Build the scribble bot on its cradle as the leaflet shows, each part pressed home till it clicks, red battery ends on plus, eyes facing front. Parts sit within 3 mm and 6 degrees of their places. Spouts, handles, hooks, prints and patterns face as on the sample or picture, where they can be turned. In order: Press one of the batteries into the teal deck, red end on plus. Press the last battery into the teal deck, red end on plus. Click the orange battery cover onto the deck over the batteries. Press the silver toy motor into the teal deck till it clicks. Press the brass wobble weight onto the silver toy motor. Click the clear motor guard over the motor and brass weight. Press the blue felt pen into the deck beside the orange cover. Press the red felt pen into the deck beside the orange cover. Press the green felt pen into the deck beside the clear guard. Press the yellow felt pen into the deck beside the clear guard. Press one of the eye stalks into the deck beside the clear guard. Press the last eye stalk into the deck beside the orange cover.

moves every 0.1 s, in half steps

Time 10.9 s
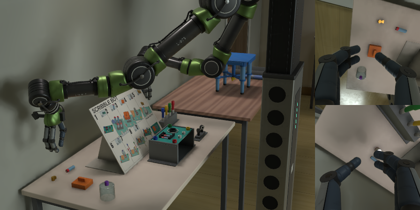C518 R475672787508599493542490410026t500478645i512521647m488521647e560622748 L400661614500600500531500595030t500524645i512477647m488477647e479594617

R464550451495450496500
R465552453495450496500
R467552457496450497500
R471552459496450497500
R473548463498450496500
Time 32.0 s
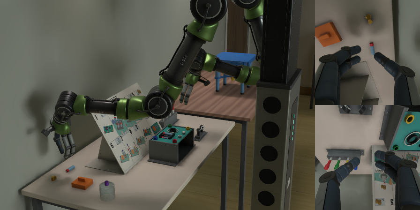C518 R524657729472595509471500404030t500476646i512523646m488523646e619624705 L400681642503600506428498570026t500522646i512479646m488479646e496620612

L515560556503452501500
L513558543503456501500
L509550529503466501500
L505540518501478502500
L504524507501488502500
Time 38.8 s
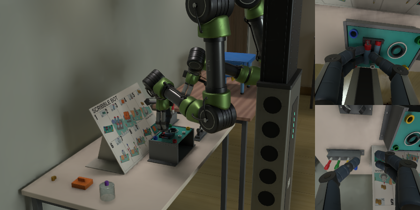C518 R525657729472595509471500404030t500476646i512523646m488523646e619624705 L501672678505600498541500591006t500510645i512487646m488487646e545630597

L500504500t500492497i500509497m500509497
L501512502499502498500
L501518502
L502522499500504500500
L502522499
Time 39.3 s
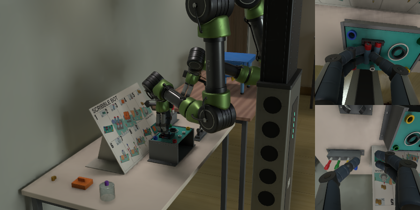C518 R525657729472595509471500404030t500476646i512523646m488523646e619624705 L501674678505600498542500591006t500511645i512487646m488488646e544630598

L502520499t500493497i500506497m500506497
Lt500498499i500502499m500502499
Lt500501500i500499500m500499500
L502500499t500502500i500498500m500498500
Lt500503500i500497500m500497500
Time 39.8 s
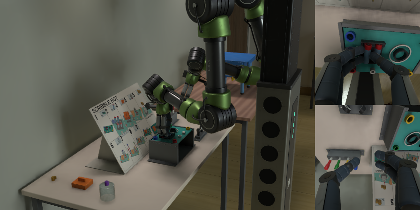C518 R525657729472595509471500404030t500476646i512523646m488523646e619624705 L501676678505600498543500590010t500513645i512486646m488486646e545630598

L501494497i500497500m500497500
L501490497i500499500m500499500
L501484497503500505500t500502500
L503482496505500509500t500496500i500503500m500504500
L503482496506500510500i500504500
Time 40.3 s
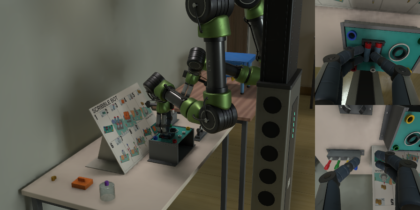C518 R525657729472595509471500404030t500476646i512523646m488523646e619624705 L501674678503600499543500590011t500513645i512485646m488486646e545629597

Lm500504500
Lt500496500i500504500m500504500
L502500499t500496500i500504500m500504500
L502504499t500496500i500504500m500505500
L502508499t500496500i500504500m500505500
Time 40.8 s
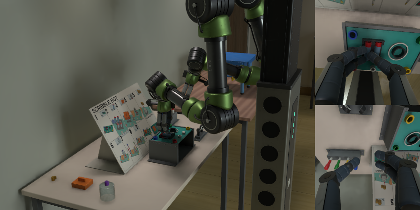C518 R525657729472595509471500404030t500476646i512523646m488523646e619624705 L501673678500600500543500590000t500507645i512491646m488492646e546629595

L502512499i500504500m500505500
L502516499i500504500
L500520500t500498499i500501499m500502499
L500522500t500495498i500503499m500504498
L500520500i500503498
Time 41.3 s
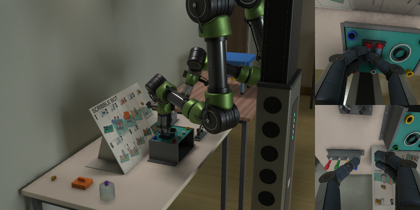C518 R525657728472595509471500404030t500476646i512523646m488523646e619624705 L501676678500600501543499590000t500505645i512492647m488493647e547629595

hold
hold
L502512499
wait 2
L502502499
L501492497
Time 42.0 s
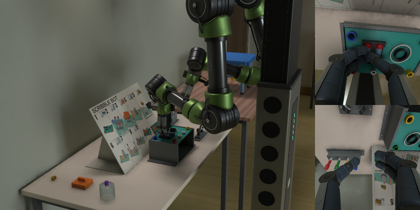C518 R525657728472595509471500404030t500476646i512523646m488523646e619624705 L501676678500600500543500590000t500504645i512492646m488492647e547629595

L491476484t500501499i500500499m500501499
L479464466t500511501i500492501m500493500
L456464438500498500500t500516501i500486501m500486500
L438474413t500515501m500487501
L421490395
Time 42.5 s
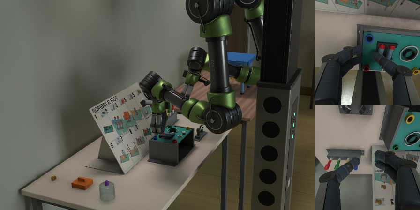C518 R525657729472595509471500404030t500476646i512523646m488523646e619624705 L494671668500600501542499591021t500519646i512481647m488481647e549629595

L411500390m500496500
L403508392498498501500
L399512396
L392516400
L389518404
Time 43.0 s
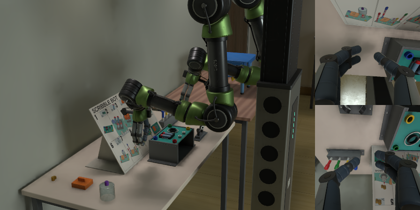C518 R525657729472595509471500404030t500476646i512523646m488523646e619624705 L475673648501600501541499591025t500522646i512479647m488479647e548629602

L383520410
L380522416498498501500
L377522420
L376524425
L375526428
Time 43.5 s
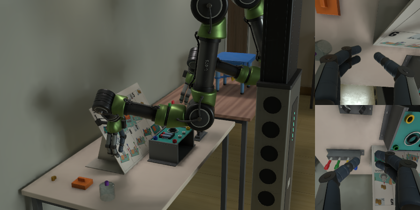C518 R525657729472595509471500404030t500476646i512523646m488523646e619624705 L451678632501600501541499591025t500522646i512479647m488479647e531630607

L373528433
L374530438
L376532441498498501500
L389534450
L408534458
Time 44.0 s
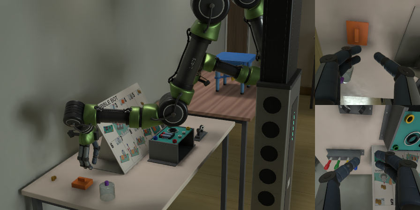C518 R524657728472595509471500404030t500476646i512523646m488523646e619624705 L427684621501600500540500592025t500522646i512479647m488479647e507625606

L436530472
L461526483
L482516492
hold
hold
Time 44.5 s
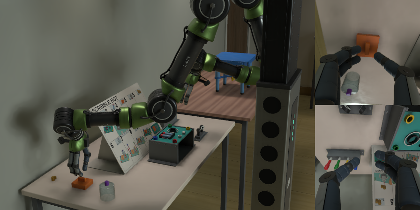C518 R525657728472595509471500404030t500476646i512523646m488523646e619624705 L420688618501600500540500592025t500522646i512479647m488479647e498621604

L502500499
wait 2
L502506499
L502514499501498502500
L502526499
L502534499t500496500i500504500m500504500
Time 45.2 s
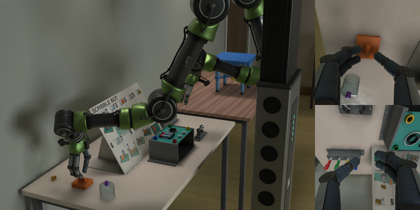C518 R524657728472595509471500404030t500476646i512523646m488523646e619624705 L420691618500600500539500592025t500522646i512479647m488479647e498621604

L502534499t500495500i500505500m500505500
L502530499t500495500i500505500m500505500
Lt500495500i500505500m500505500
Lt500495500i500505500m500505500
Lt500495500i500505500m500505500
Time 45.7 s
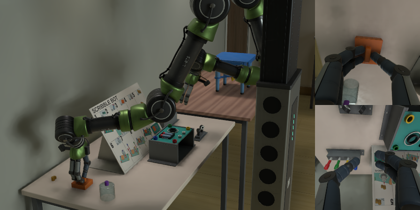C518 R524657728472595509471500404030t500476646i512523646m488523646e619624705 L420696617500600500539500592010t500514646i512487647m488486647e497621604

Lt500495500i500505500m500505500
Lt500499500i500501500m500501500
L501500502t500491496i500507497m500507497
Lt500483491i500513494m500513494
Lt500477487i500518491m500518491
L502496499m500517492
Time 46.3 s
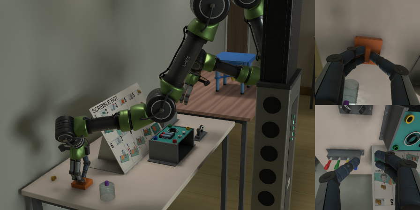C518 R524657728472595509471500404030t500476646i512523646m488523646e619624705 L420696618500600500539500592005t500511645i512489646m488488646e497621604

L502490499t500479489i500518492
L507480501m500518492
L523464503
L544450510
L574442518
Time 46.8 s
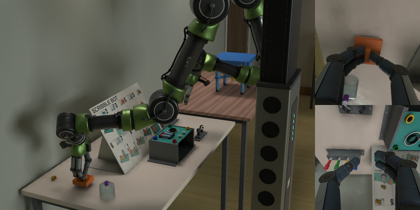C518 R524657728472595509471500404030t500476646i512523646m488523646e619624705 L422692618500600500539500592005t500511645i512489646m488488646e501622604

L600440524500502500500
L621444531
L630448535
L633452540
L634456542500500500500
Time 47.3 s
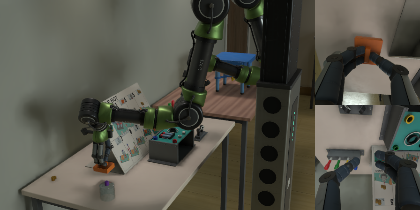C518 R525657728472595509471500404030t500476646i512523646m488523646e619624705 L443681624499600500540500592005t500511645i512489646m488488646e523629606

L632460548
L632462552
L629462559
L626464562499500498500
L622466571
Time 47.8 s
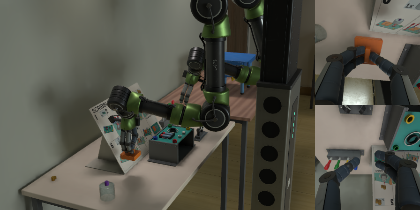C518 R525657729472595509471500404030t500476646i512523646m488523646e619624705 L468674634499600499540501592005t500511645i512489646m488488646e546630604

L617466579
L611468587
L602470596
L591472605500502500500
L582476614
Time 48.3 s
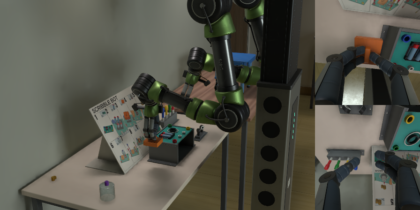C518 R525657729472595509471500404030t500476646i512523646m488523646e619624705 L490668652499600498540502592005t500511645i512489646m488488646e557628595

L568480622
L557486626
L544494620t500480490i500519491
L533502605
L521510575
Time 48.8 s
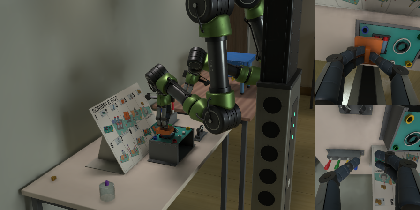C518 R525657729472595509471500404030t500476646i512523646m488523646e619624705 L501665674499600498540502591005t500511645i512489646m488488646e547629594

L511514549
L506512524
hold
hold
hold
